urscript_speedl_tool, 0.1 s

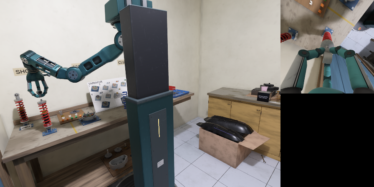R -666 181 868, 0 100 0, 58 0 -82, 15, tips 0 -15 151, 14 8 151, -14 8 152. Base. Camera 1233, -2 25 97, 100 8 0

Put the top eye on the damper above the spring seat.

speedl(in_tool([0.000, 0.000, 0.019, 0.02, 0.00, -0.11]), a=5)
rq_move(255)
set_thumb([0.000, 0.000, 0.000])
set_index([0.000, 0.000, 0.000])
set_middle([0.000, 0.000, 0.000])
set_base([0.000, 0.000, 0.00])
